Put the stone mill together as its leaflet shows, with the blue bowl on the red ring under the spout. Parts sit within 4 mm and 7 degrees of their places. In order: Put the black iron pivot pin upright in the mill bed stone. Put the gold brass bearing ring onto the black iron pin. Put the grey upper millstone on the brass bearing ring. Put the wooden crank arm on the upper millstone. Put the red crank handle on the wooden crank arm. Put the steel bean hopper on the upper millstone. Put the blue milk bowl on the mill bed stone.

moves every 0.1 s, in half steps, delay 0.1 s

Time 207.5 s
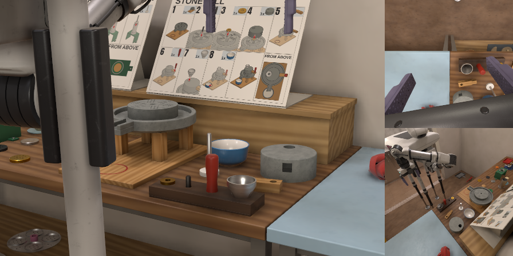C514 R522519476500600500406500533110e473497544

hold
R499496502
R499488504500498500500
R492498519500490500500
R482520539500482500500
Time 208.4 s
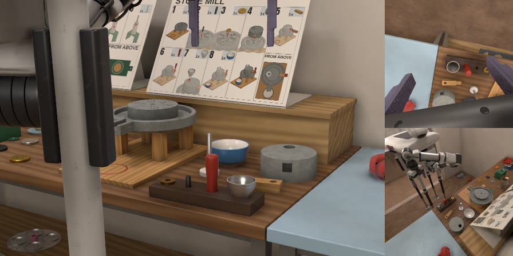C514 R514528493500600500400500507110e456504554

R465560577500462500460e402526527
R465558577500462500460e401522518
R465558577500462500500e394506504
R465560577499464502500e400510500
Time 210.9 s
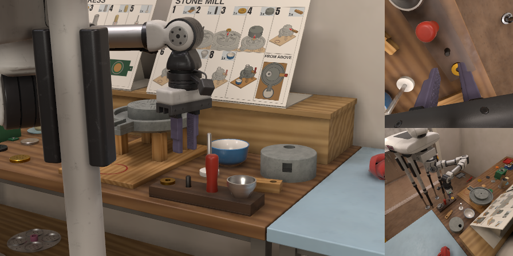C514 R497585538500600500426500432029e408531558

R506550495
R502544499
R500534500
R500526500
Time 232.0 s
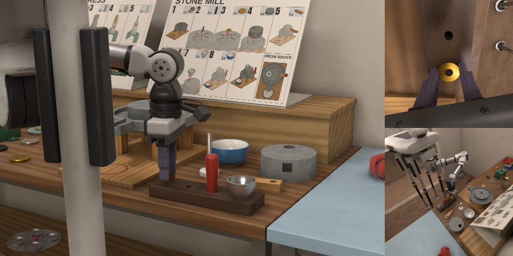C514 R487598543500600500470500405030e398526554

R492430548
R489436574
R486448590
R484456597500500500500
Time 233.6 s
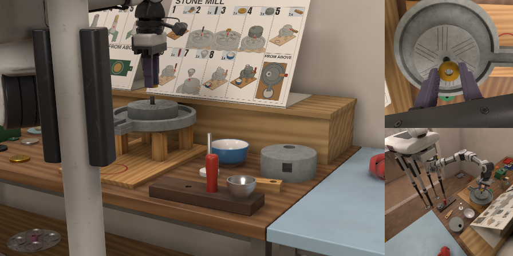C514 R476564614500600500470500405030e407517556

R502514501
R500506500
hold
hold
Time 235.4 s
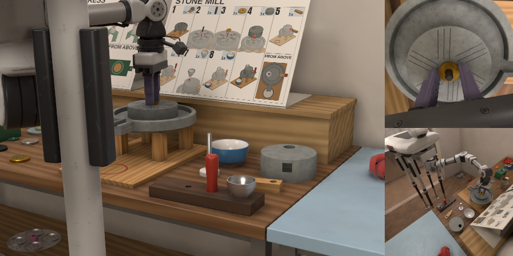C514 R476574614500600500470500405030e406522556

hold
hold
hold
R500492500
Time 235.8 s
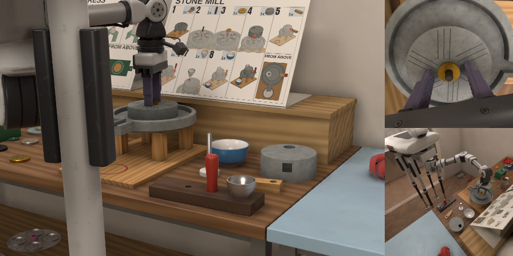C514 R476574614500600500470500405048e406522556

R500482500
R500464500
R502442499
R515436492
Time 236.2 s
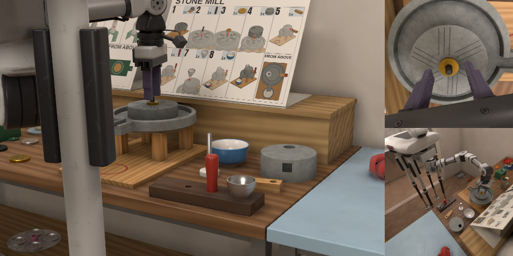C514 R476568614500600500470500405048e407520556

R535446479499498502500
R558474467
R575504460500498500500
R583526454500498500500
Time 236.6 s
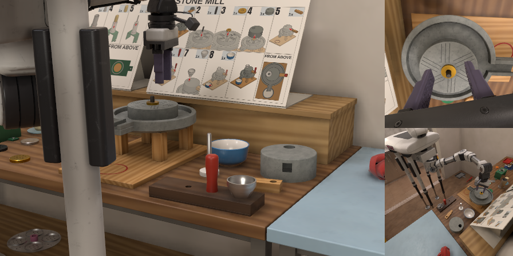C514 R485560609499600500471500404048e412514556

R586532450500498500500
R588532451500496500540
R585532452500496500540
R585532452501498498540
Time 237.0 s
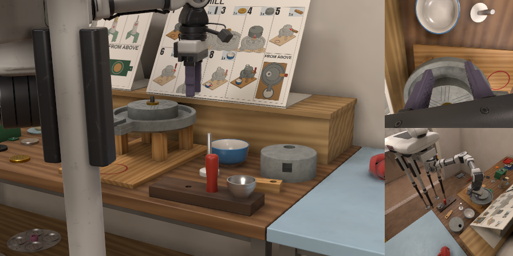C514 R504566598499600500473500404048e422516559

R585530452501498498540
R586530450500498500540
R586532450500498500536
R585532452500496500500
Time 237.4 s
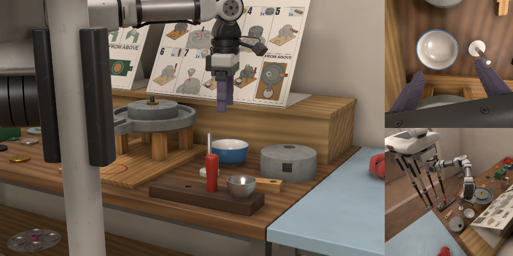C514 R523573587499600500475500403084e434518561

R585530452
R588530451499498498500
R587532453499498498500
R578532454500498500500
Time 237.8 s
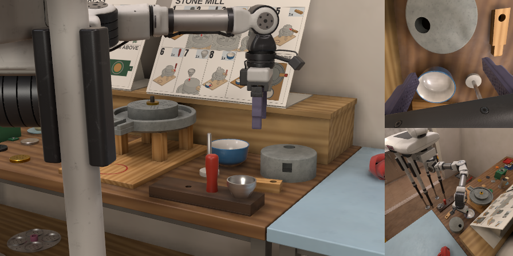C514 R542580577500600499477499403098e450522560

R570528460
R550526471501498498500
R525526485
R507518496
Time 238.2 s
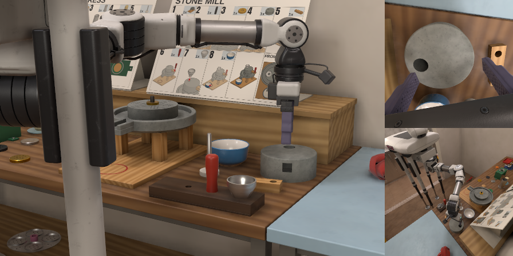C514 R555587569500600500479500402098e465526558

hold
hold
hold
R500512500
R500524500
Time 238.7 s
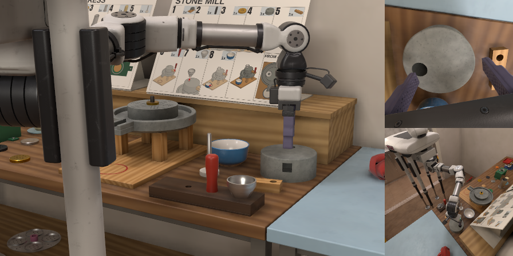C514 R555588569500600500479500402098e465527558

R501532498
R499534498
R498534499
R499532502
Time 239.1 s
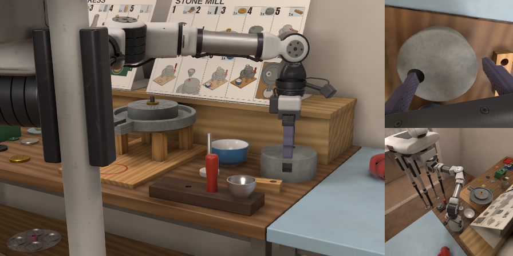C514 R555594569500600500479500402098e465530558

R500528500
R500522500
R500512500
hold
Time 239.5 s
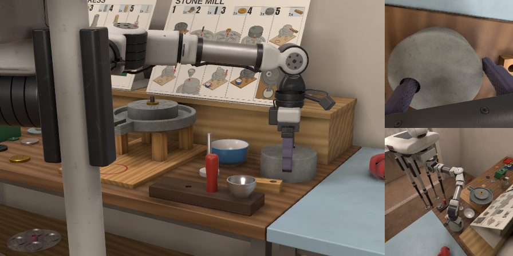C514 R555600569500600500479500402098e465533559

hold
R500500500500500500460
R500500500500500500460
R500502500500500500460
R500502500500500500460
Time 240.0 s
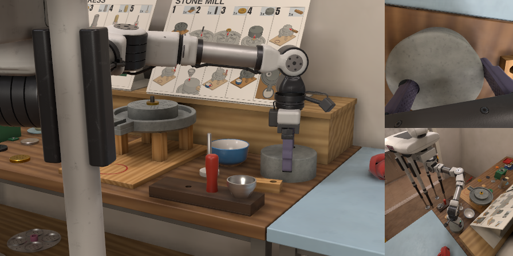C514 R555601569500600500478500402090e465533559

R500502500500500500490
R500502500500500500490
R500502500500500500490
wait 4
R500488500
R500472500
R495438503500498500500
R489406507502494499500
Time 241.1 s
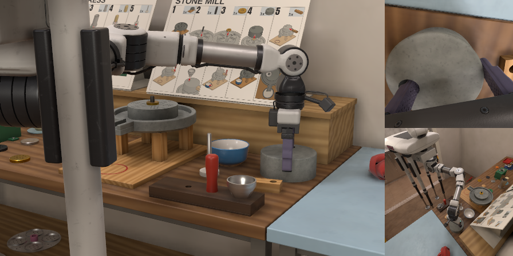C514 R555599569499600498479498402090e465531559

R469396520504484499500
R450396529502474499500
R434416539502466499500
R430436540502464499500
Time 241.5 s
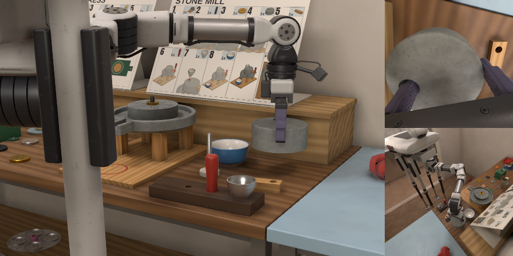C514 R549582572500600499490499401090e459523559

R428452539502464501500
R427454541502462501500
R425454540502462501500
R427454541504464501500
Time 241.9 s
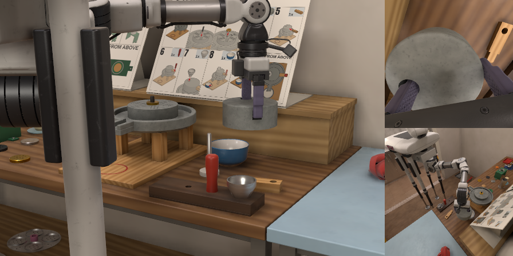C514 R533573581500600499518499402090e445517560

R428454539504464501500
R428454537502464501500
R428454539502464501500
R428456539502462501500
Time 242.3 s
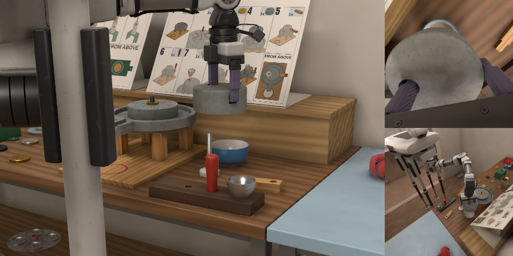C514 R516564591500600499548499412090e429511558

R428456539502462501500
R428454539502464501500
R426454539501464502500
R428460539503464503500
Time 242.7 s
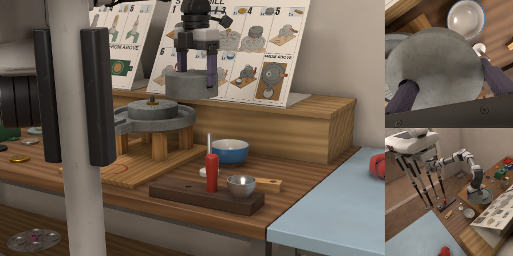C514 R500557600501600499571498429090e420507555

R440480532503470503500
R456500522502478501500
R476512512500488500500
R491512503
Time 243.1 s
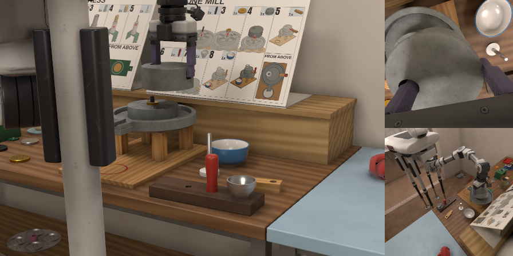C514 R488556607501600499584499445090e414507554

R499504498501500502500
hold
hold
hold
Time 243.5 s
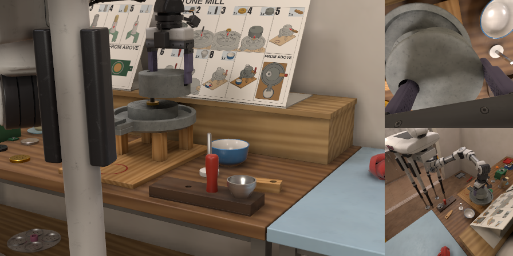C514 R488559607501600499584499446090e414508554

hold
R500486500503500503500
R499484498
hold
hold
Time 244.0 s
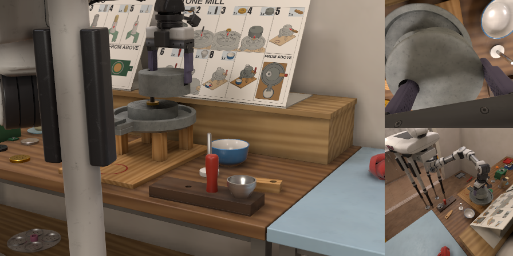C514 R488559607500600500584500446090e414508554

hold
R490490505
R478490512
R465492519
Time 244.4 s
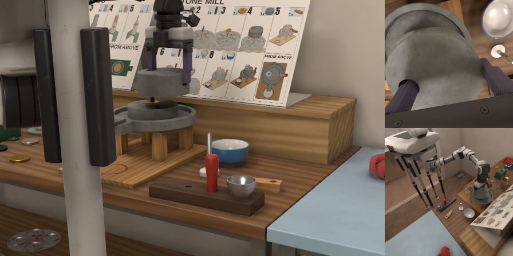C514 R486559608500600500584500446090e413508554

R462492522
R472496517
R488500507
R496502499
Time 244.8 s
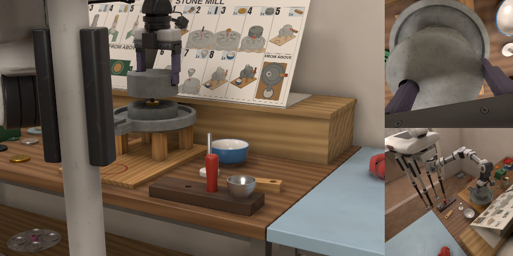C514 R480560612500600500584500446090e410509554

R499502498
R499506498
R500508500
R500508500
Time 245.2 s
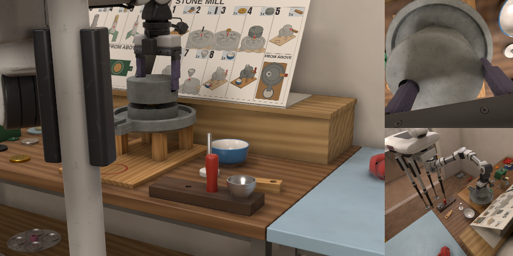C514 R480564612500600500584500446090e410510554

R499504498
R499498498
hold
hold
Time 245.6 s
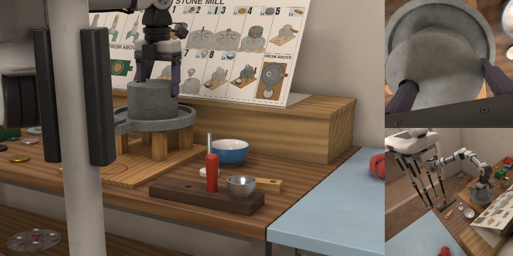C514 R480567612500600500584500446090e409512554

R499500498500500500510
R499500498500500500508
hold
hold
hold
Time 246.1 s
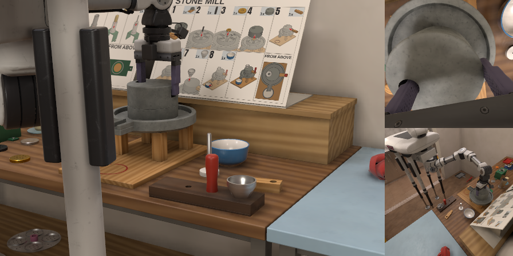C514 R480567612500600500584500446094e409512554

R500502500
R500496500
R500484500
R500462500
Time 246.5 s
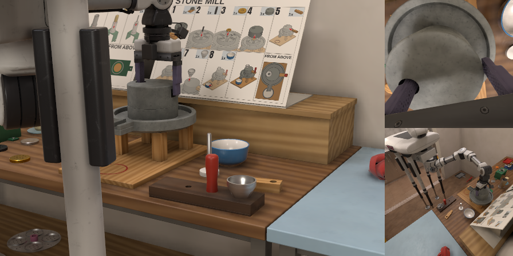C514 R480566611500600500584500446098e409512554

R500438500
R506424493500506500500
R519424478500514500500
R537448461500522500500
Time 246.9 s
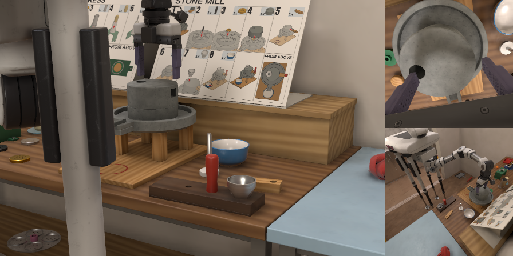C514 R480554611500600500583500444098e411507553

R553486443500534500500
R562516433500542500500
R564532431500542500500
R565538430500542500460
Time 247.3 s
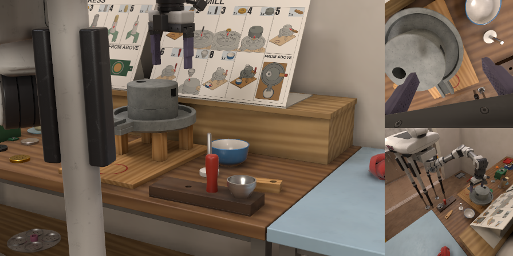C514 R493550598500600501565500424098e415505553

R565540428498544499460
R565540428498544499460
R565540428500542500460
R565538430500542500468
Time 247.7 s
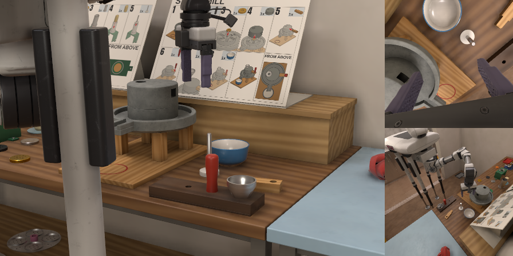C514 R505558584500600500540500408078e419507555

R565538430498544499500
R563540429498544499500
R565540428500542500500
R565540428500542500500
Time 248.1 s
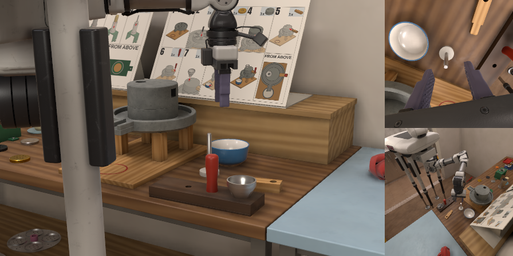C514 R519567568500600500508500400046e429512558

R562544431500542500500
R556554437498538499500
R549568448498532499500e550544508
R535576460501524498500e539546508
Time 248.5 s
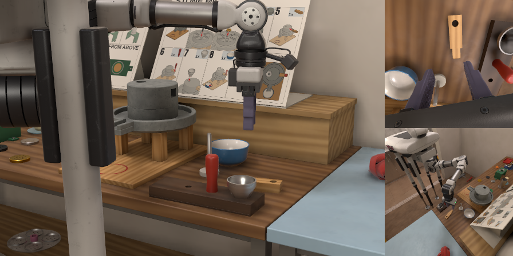C514 R534579552499600500475500403046e445519561

R522576475501514498500
R510562488500506500500
R504542495500502500500
R501524498
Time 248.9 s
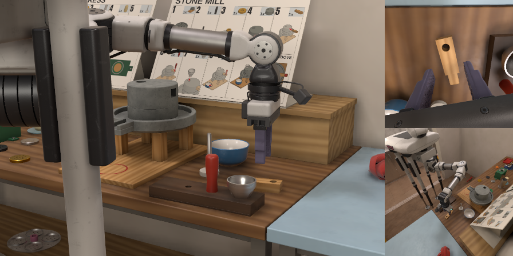C514 R538593547500600500466500406046e449526561

hold
hold
hold
hold
R499500502
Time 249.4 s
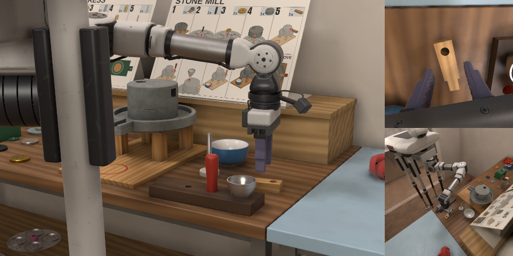C514 R538596547500600500466500406046e449527562

R501502504
hold
hold
hold
R498510499
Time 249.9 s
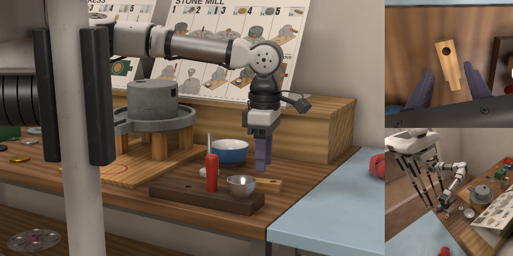C514 R538596547500600500466500406046e449527562

R498520499
R500532500
R500538500
R500534500
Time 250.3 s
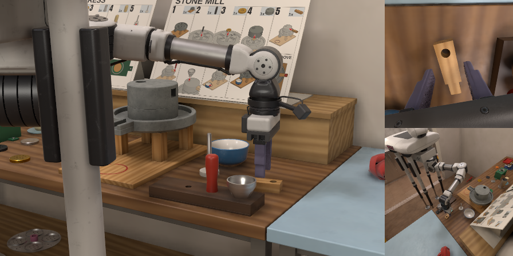C514 R538601547500600500466500406046e449530562

R500526500
hold
R500504500
R500500500500500500460
